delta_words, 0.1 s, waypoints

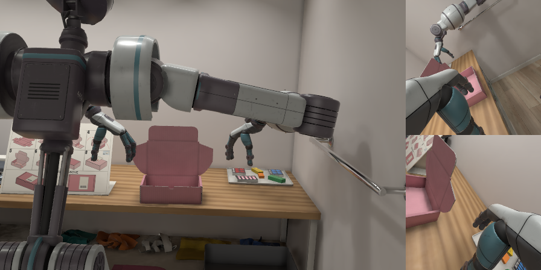R 166 386 1641, 0 100 -1, -62 0 79, 103, tips 22 -2 153, 30 118 155, 6 123 154. L -326 353 1466, -1 100 0, -100 -1 -9, 108, tips 21 7 153, 30 -119 154, 6 -123 154. Base. Camera 1329, 1 17 98, 100 -3 0

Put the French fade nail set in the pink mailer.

R right 10 down 13 away 37 cw 8 close 19t500511500i500490500m500489500 L down 1 away 1 tipaway 0 close 18t500490500i500510500m500510500 B499500500
